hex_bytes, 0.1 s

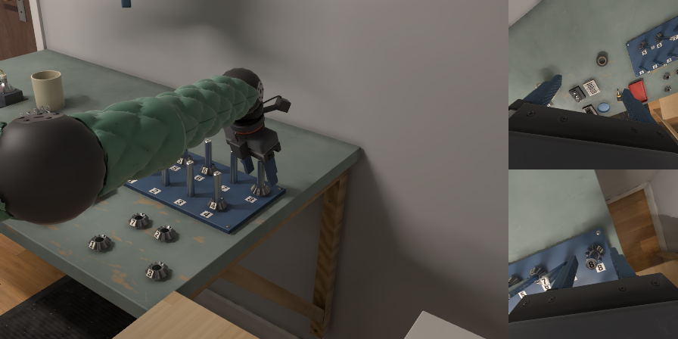R 28 567 1009, 22 95 22, 70 0 -71, 59. L -296 281 1335, 0 100 0, 23 0 -97, 110. Camera 625, 1 48 88, 100 -3 0

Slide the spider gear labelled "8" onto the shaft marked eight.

85480470D800800800761800800800800800800000
